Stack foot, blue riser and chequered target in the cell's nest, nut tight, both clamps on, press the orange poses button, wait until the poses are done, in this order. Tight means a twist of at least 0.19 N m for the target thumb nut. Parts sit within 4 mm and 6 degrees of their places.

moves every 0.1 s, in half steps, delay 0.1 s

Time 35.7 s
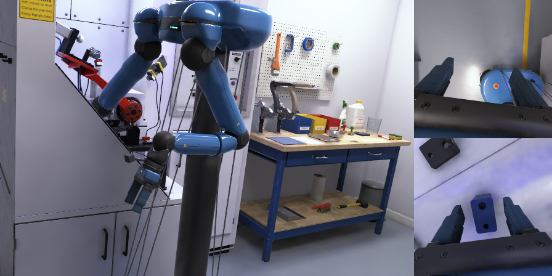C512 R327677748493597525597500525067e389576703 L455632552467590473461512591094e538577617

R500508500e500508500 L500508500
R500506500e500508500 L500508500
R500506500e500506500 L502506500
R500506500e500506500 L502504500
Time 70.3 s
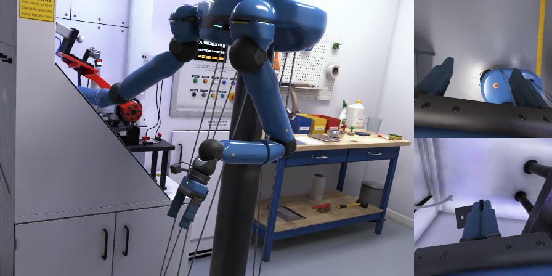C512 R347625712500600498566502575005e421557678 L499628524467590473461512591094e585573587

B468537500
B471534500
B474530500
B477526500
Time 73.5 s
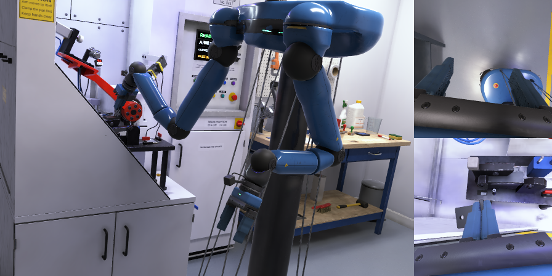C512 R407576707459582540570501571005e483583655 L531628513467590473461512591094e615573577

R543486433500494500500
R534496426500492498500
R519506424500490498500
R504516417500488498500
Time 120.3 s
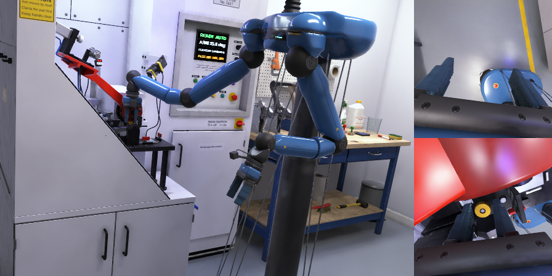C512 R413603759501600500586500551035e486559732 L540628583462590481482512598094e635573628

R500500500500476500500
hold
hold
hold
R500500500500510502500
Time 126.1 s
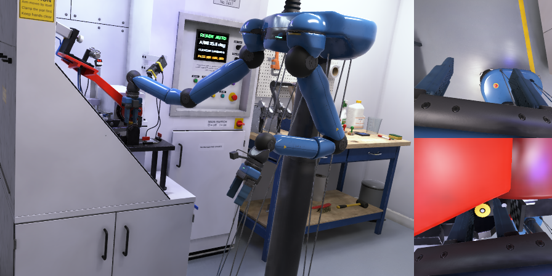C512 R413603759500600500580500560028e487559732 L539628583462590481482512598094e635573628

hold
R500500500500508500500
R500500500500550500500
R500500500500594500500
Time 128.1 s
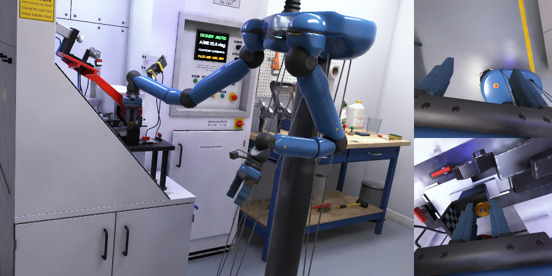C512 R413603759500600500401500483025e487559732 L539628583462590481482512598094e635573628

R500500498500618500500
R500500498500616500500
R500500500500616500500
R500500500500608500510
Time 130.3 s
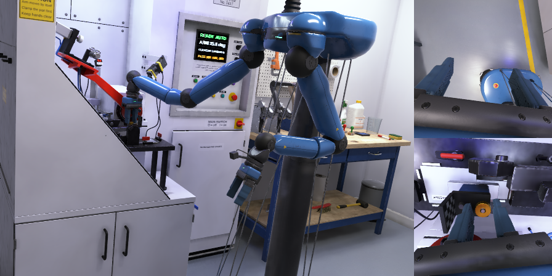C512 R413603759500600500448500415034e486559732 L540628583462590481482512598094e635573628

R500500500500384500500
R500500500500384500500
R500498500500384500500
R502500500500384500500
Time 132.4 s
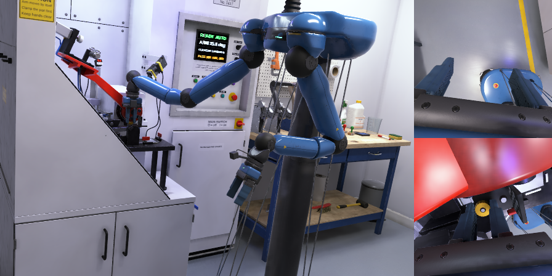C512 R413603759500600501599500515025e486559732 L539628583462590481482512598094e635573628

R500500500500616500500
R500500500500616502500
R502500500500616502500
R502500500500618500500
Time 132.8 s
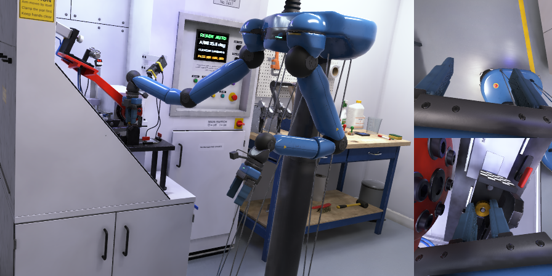C512 R413603759500600500574500433025e487559732 L539628583462590481482512598094e635573628

R502500500502618500500
R502500500502616500500
R502500500500616500500
R502500500500616500500
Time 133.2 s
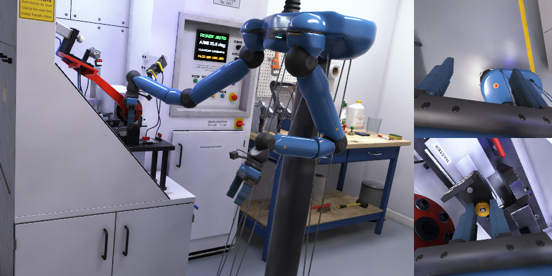C512 R413603759500600500494500400025e487559732 L539628583462590481482512598094e635573628

R502500500500618500500
R502500500500618500500
R502500498500616500500
R502500498500616500500
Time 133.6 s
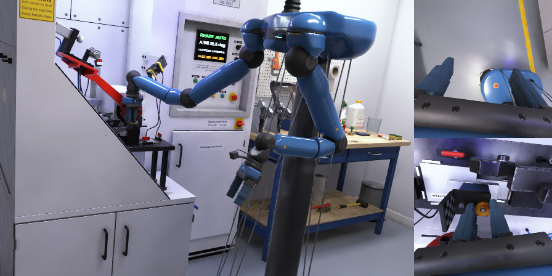C512 R413603759500600500418500443025e487559732 L539628583462590481482512598094e635573628

R502500498500616500500
R502500498500618500500
R502500498500618500500
R502500498502616500500
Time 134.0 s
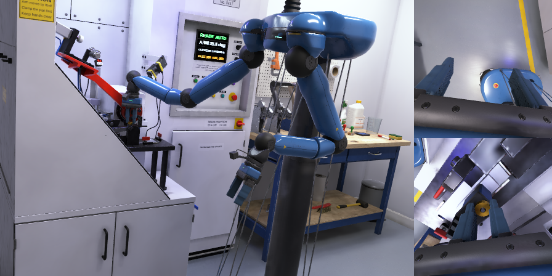C512 R413603759500600500404500528025e487559732 L539628583462590481482512598094e635573628

R500500498502616500500
R500500498500608500510
R500500498500568502500
hold
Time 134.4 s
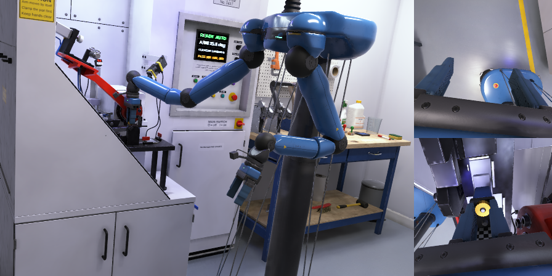C512 R413603759501600500455500589025e487559732 L540628583462590481482512598094e635573628

hold
hold
R500498502500500500500
hold
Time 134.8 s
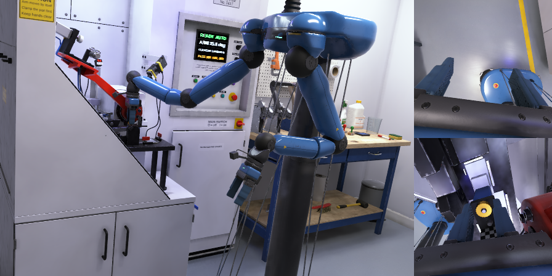C512 R413603759500600500459500591035e487559732 L540628583462590481482512598094e635573628

hold
hold
R500500500500452500500
R500502498500402500500
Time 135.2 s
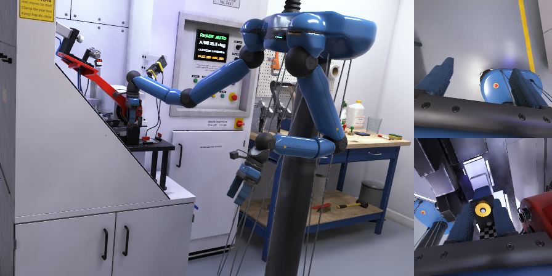C512 R413603759500600500454500589035e487559732 L540628583462590481482512598094e635573628

R502502500500388500500
R502500500500386500500
R500498500500386500500
R500498500500386498500
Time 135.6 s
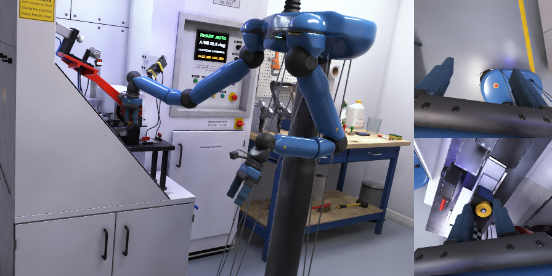C512 R413604759500600500401500513035e487560732 L540628583462590481482512598094e635573628

R500500500500386498500
R500500500500386500500
R500500500500386500500
R500498500500386500500
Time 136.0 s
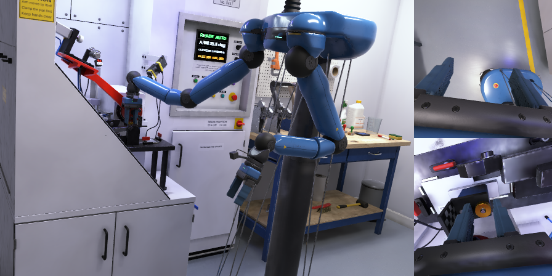C512 R413604759500600501427500432035e487559732 L539628583462590481482512598094e635573628

R500498500500386500500
R500500500500386498500
R500500500500386498500
R500500500500386500500
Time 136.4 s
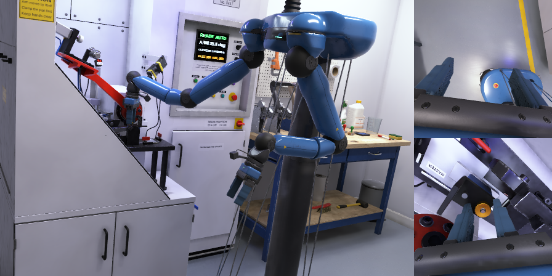C512 R413604759500600500494500400035e487559732 L540628583462590481482512598094e635573628

R502500500500386500500
R502500500500386500500
R500498500500386500500
R500498500500386500500
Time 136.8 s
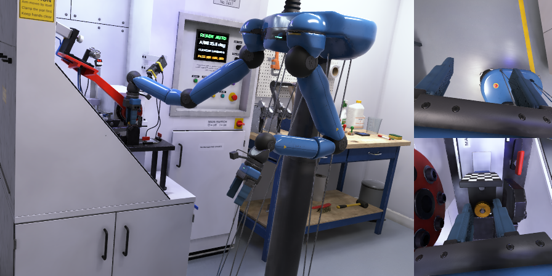C512 R413604759500600500580500440035e487560732 L540628583462590481482512598094e635573628

R500498500500386500500
R500500500500388498500
R500500500500388498500
R500500500500394500466
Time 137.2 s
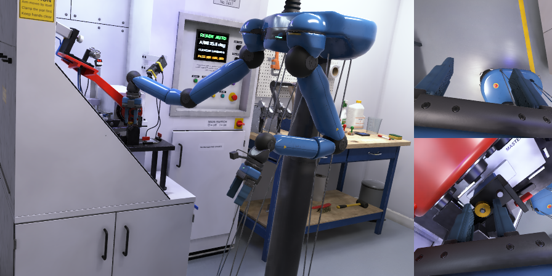C512 R413603759501600500597499522035e486559732 L540628583462590481482512598094e635573628

R500500500500434500500
R500500500500478500500
hold
hold
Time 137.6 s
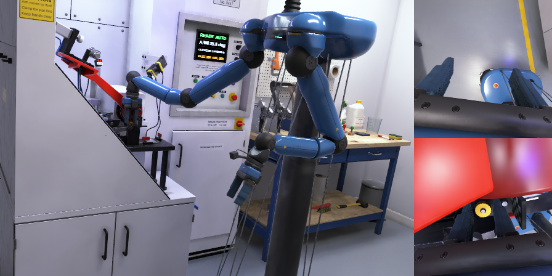C512 R413604759500600500587499550025e486559732 L540628583462590481482512598094e635573628

hold
R502498500500508500500
R502498500500548500500
R502498500500592500500
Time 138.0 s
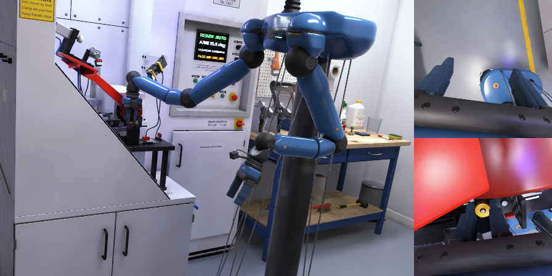C512 R413604759500600500590499543024e487559732 L539628583462590481482512598094e635573628

R502500500500610500500
R500500500500614502500
R500500500500614502500
R500500500500614500500
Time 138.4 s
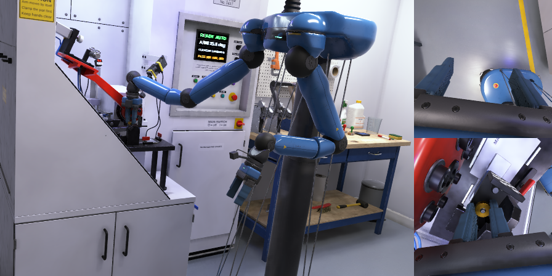C512 R413604759500600500588500453024e487559732 L540628583462590481482512598094e635573628

R502498500500614500500
R502498500502614500500
R500498500502614500500
R500498500500614500500
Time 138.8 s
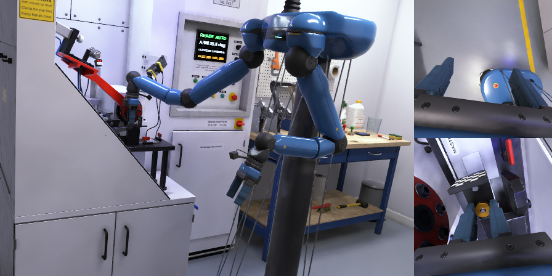C512 R413604759501600500530500405024e487559732 L539628583462590481482512598094e635573628

R500498500500614502500
R500498500502614500500
R500498500500614500500
R500498500500614500500
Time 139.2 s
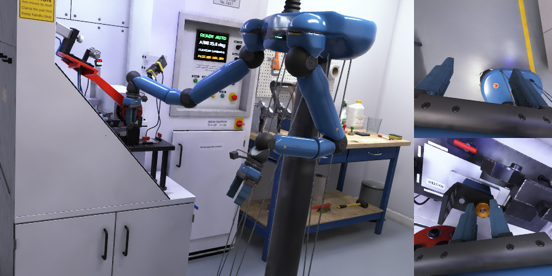C512 R413604759500600500447500415024e487559732 L539628583462590481482512598094e635573628

R500498500502614500500
R500498500502614500500
R500498500502614500500
R500498500500614500500
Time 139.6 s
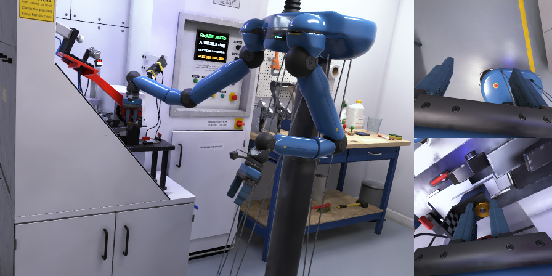C512 R413604759500600500400500497024e487559732 L540628583462590481482512598094e635573628

R500498500500614500500
R502498500502614500500
R502498500502616500500
R502500498500610500508
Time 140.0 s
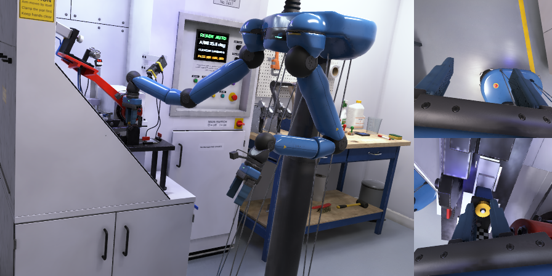C512 R413604759501600500433500574026e487559732 L539628583462590481482512598094e635573628

R502500500500570500500
R502500500
hold
R502500500500502500500
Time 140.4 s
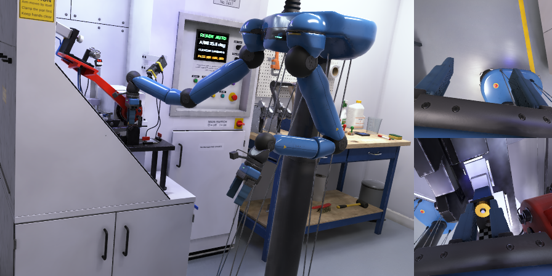C512 R413604759501600500458500591034e487559732 L539628583462590481482512598094e635573628

hold
hold
hold
R498498498500454502500
R498498498500408502500
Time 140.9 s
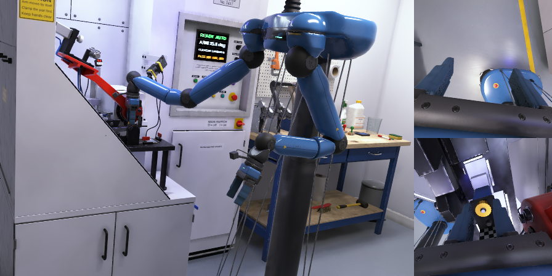C512 R413604759500600500454500589034e487559732 L540628583462590481482512598094e635573628

R500498500500392500500
R500498500500398500466
R500498500500438500500
R500500500500480500500
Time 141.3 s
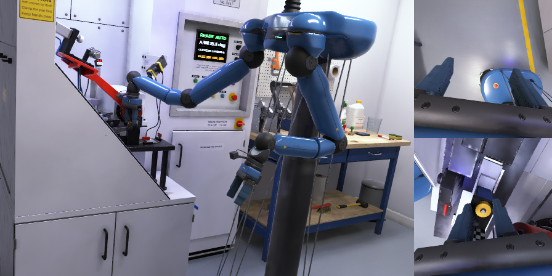C512 R413604759500600500408499539034e487560732 L540628583462590481482512598094e635573628

R500500500500496500500
hold
hold
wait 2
R500500500500522500500
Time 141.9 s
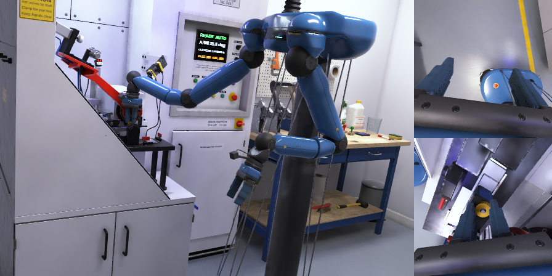C512 R413604759500600500405500530025e487559732 L540628583462590481482512598094e635573628

R500500500500548500500
R500500500500568500500
R500500500500484500500
hold
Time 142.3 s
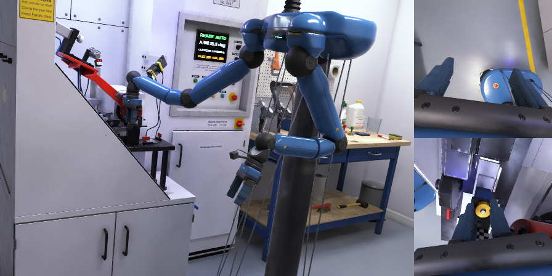C512 R413604759500600500411500546025e487559732 L539628583462590481482512598094e635573628

hold
R500500500500498500500
hold
R500500500500498500510
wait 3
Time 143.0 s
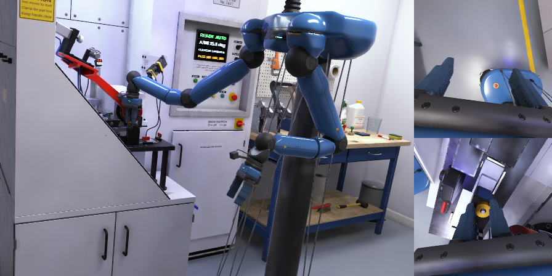C512 R413604759500600500408500539024e487559732 L540628583462590481482512598094e635573628

hold
hold
hold
hold
R500480498
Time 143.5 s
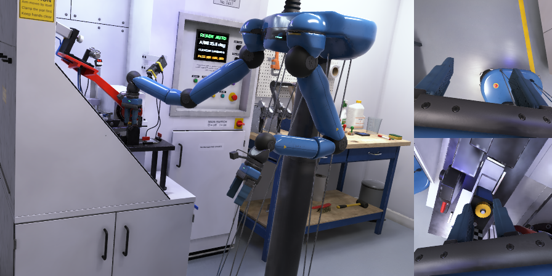C512 R413604759500600500408500539034e487559732 L540628583462590481482512598094e635573628

R501462494504504501493
R503464479511512506500
R509474466518520510500
R519478465518524515500
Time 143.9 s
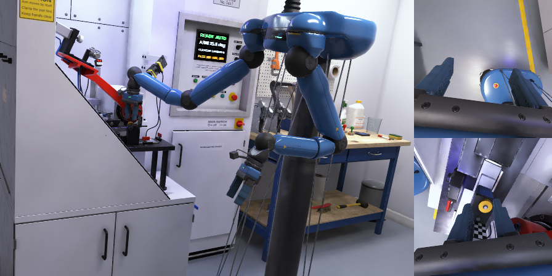C512 R413597756496600506410494544034e487561730 L539628584462590481482512598094e635573628

R530480469517526518500
R539488478515526518500
R547496489513524516500
R550508495508524513500
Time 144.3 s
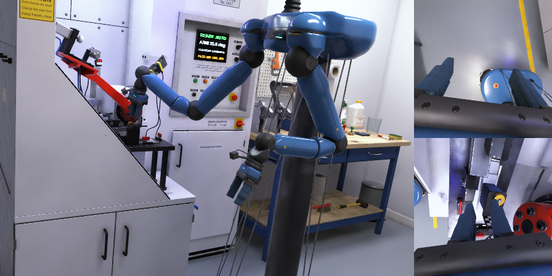C512 R422594750484596522424474560027e500574720 L540628583462590481482512598094e635573628

R548520497505526507500
R547536501506528497500
R541546504505528491500
R533552503502528490500
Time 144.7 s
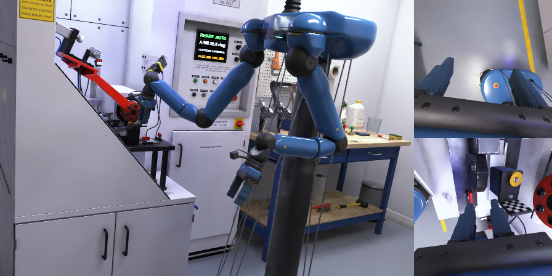C512 R432601750489595528438471573027e508580717 L540628583462590481482512598094e635573628

R524554500502528488500
R512552500500520488500
R502542500499512492500
R500522500
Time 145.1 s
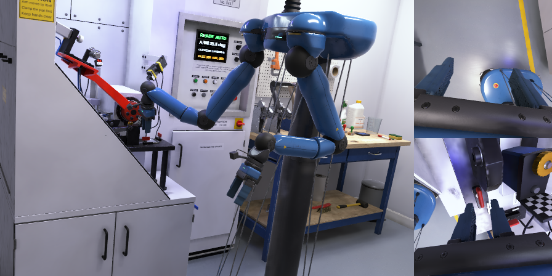C512 R435612750501596530449475582027e509580717 L539628583462590481482512598094e635573628

hold
R502500500
hold
R500502500
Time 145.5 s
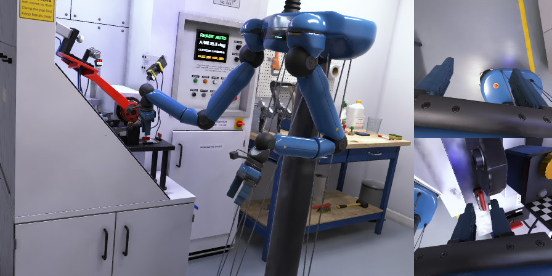C512 R435613750502596529449475582027e509580717 L540628583462590481482512598094e635573628

R501518504500500498500
R501534510
R500534512
R499526508
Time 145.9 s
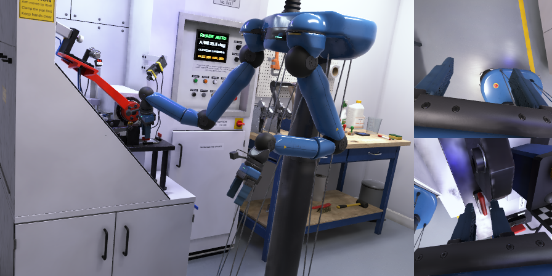C512 R435618752503596529449476582027e510581717 L539628583462590481482512598094e635573628

R501514504
hold
R502500500
R500500500500500500473
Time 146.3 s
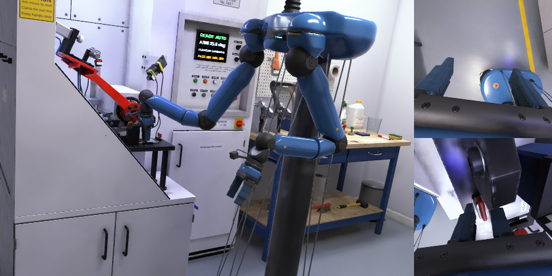C512 R435620752503596529449476582027e510581717 L540628583462590481482512598094e635573628

hold
hold
hold
hold
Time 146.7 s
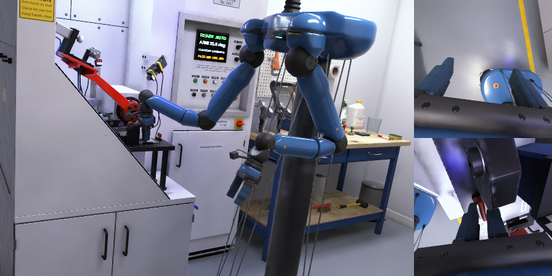C512 R435621752503596529449476582011e510581717 L540628583462590481482512598094e635573628

R500498500
hold
hold
hold
